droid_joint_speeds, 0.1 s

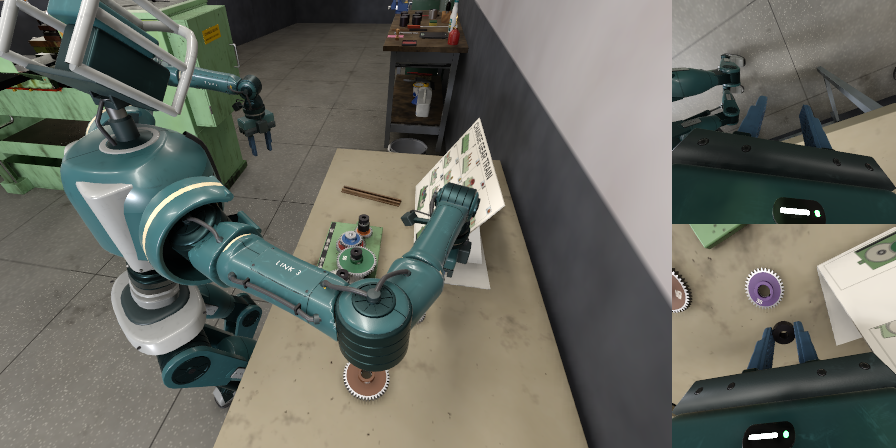R joints 109 78 -111 98 -87 87 -98, 423 -447 114, 1 -1 -100, 89 46 0, 28. L joints 120 61 -122 112 -79 80 -44, 419 292 132, 0 0 -100, 100 0 0, 46. Torso joints 392. Base. Camera -33 -674 687, 47 59 -66, 77 -64 -3

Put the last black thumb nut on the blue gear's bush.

[-0.14, -0.30, 0.13, 0.54, 0.01, -0.11, -0.58, 1.00, 0.00, 0.00, 0.00, 0.00, 0.00, 0.00, 0.01, 0.58, 0.001, 0.000, 0.000, 0.00]
